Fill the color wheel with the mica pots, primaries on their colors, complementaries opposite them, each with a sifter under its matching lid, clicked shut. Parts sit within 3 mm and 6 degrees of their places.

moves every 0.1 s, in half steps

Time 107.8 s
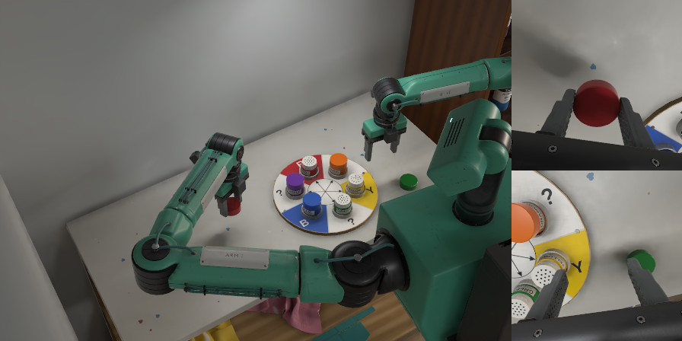C547 R574842578500600501592500538070e664779590 L471844540499600499562501579050e437784450

R606532475e595512485 L584498574501500498500
R592536480 L585498573
R572536484 L584498574
R549528488 L584498574
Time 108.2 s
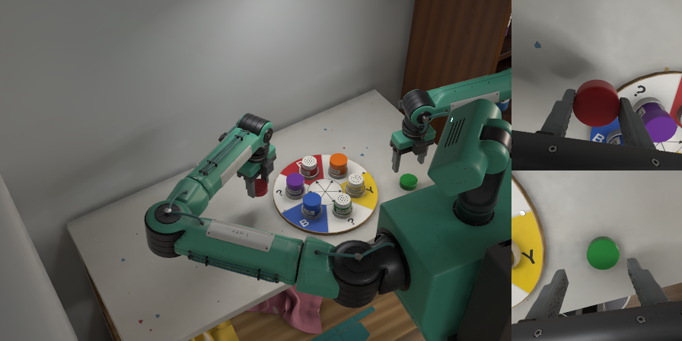C547 R591850574500600500592500538070e682782587 L489844556500600500562500579050e441783472

R522514495 L583500573e537494603
L581500572
R500498497 L583498573
L584498571
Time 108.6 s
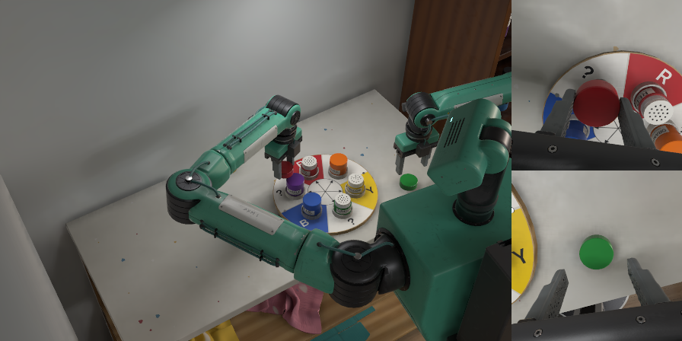C547 R593851574500600500592500538070e685783586 L507844572500600500562501579050e450782494

R501498498 L582498570
L576496565e557496578
L562498554
L542498534
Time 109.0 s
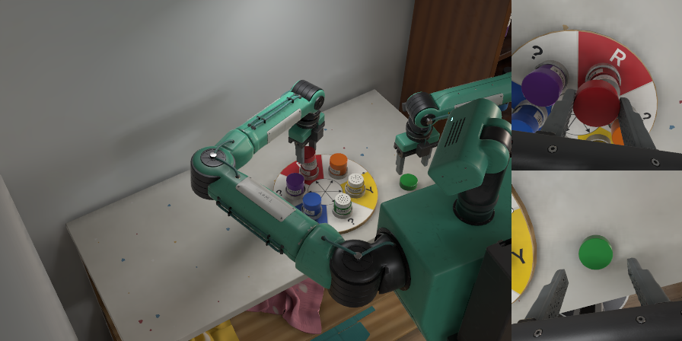C547 R593851574500600500592500538070e685783586 L522844585499600500562501579050e462781511

L517498514
hold
hold
hold
